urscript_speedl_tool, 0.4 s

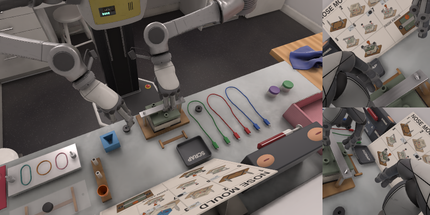R -146 572 385, 0 100 0, 87 0 -50, 103, tips 9 -8 133, 26 111 135, 7 110 136, -11 43 71. L 18 595 460, 0 100 1, -41 -1 91, 35, tips 14 -25 134, 26 -76 136, 7 -77 136, -11 -43 71. Base. Camera 716, 1 81 59, 100 -1 0

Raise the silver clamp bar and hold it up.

speedl(in_tool([0.001, 0.001, -0.001, 0.00, 0.00, 0.00]), a=5) # right
rq_move(0) # right
set_thumb([0.000, 0.000, 0.000]) # right
set_index([0.000, 0.000, 0.000]) # right
set_middle([0.000, 0.000, 0.000]) # right
set_ring([0.000, 0.000, 0.000]) # right
speedl(in_tool([0.007, 0.000, 0.045, 0.00, 0.00, -0.01]), a=5) # left
rq_move(206) # left
set_thumb([0.003, -0.013, 0.001]) # left
set_index([0.000, 0.021, 0.000]) # left
set_middle([0.000, 0.020, 0.000]) # left
set_ring([0.000, 0.000, 0.000]) # left
set_base([0.000, 0.000, 0.000])
